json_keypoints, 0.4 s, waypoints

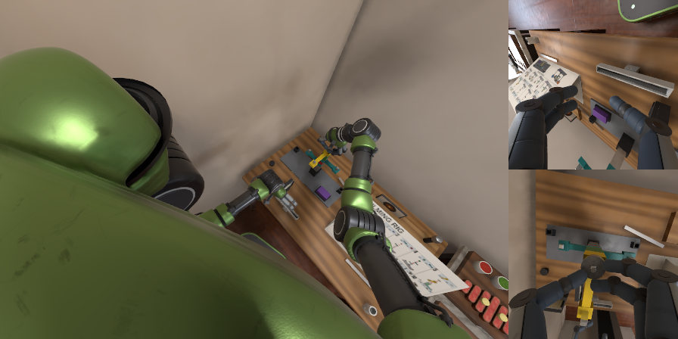R 668 23 274, 12 -2 -99, -2 -100 2, 11, tips 0 -17 130, 12 21 132, -12 3 125. L 382 44 153, 9 -68 -73, 31 72 -63, 46, tips 0 32 145, 12 -30 146, -12 -30 146. Base. Camera 84 37 1029, 35 25 -90, 58 -81 0
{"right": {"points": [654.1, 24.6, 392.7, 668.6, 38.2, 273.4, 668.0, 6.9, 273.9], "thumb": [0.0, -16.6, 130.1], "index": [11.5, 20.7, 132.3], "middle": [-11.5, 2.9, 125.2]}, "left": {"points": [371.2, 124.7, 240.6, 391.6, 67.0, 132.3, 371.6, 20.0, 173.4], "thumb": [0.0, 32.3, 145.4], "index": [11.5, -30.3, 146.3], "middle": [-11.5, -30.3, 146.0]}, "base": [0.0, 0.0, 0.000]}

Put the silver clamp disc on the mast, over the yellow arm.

{"right": {"points": [653.4, 25.3, 389.9, 667.8, 33.3, 270.6, 667.4, 13.0, 270.9], "thumb": [0.0, -8.6, 127.1], "index": [11.5, 7.7, 126.4], "middle": [-11.5, 2.7, 125.3]}, "left": {"points": [371.3, 124.8, 240.5, 393.2, 70.5, 129.3, 370.2, 16.6, 176.3], "thumb": [0.0, 40.3, 145.4], "index": [11.5, -39.3, 146.2], "middle": [-11.5, -39.3, 146.0]}, "base": [0.0, -0.1, 0.000]}
